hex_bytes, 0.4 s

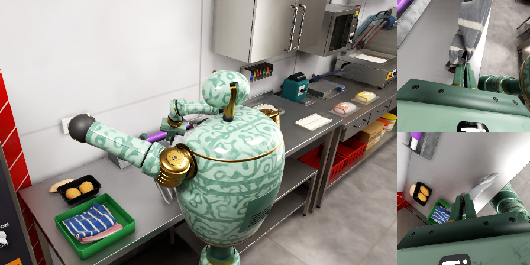R -116 781 1326, -23 94 24, 97 23 1, 8. L -176 853 1254, 49 67 56, 73 2 -68, 4. Base. Camera 1105, 1 48 88, 100 -3 0

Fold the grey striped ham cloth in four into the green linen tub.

8B87EB71B88D88C9B3F549237527058C76779E0F22800800800
